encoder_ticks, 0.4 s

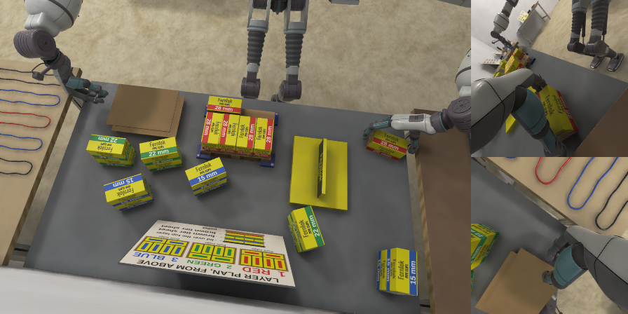R joints 128 103 -98 96 107 -87 85, 481 -656 91, 4 82 -57, -3 -57 -82, 26, tips 21 35 153, 30 81 154, 6 81 154. L joints 111 83 -86 111 124 -67 -98, 578 391 51, 24 -9 -97, 34 94 0, 119, tips 22 23 147, 30 -139 148, 6 -139 149. Torso joints 310. Camera 1075 -135 1037, -38 -2 -93, -6 100 1
3509,3219,934,3145,3263,1054,3019,26,21,35,153,30,81,154,6,81,154,3315,2998,1066,3308,3454,1285,932,119,22,23,147,30,-139,148,6,-139,149,310

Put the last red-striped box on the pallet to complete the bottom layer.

3509,3219,933,3145,3263,1055,3018,26,21,35,153,30,81,154,6,82,154,3360,2997,1005,3306,3457,1300,919,119,22,23,147,30,-139,148,6,-139,150,311
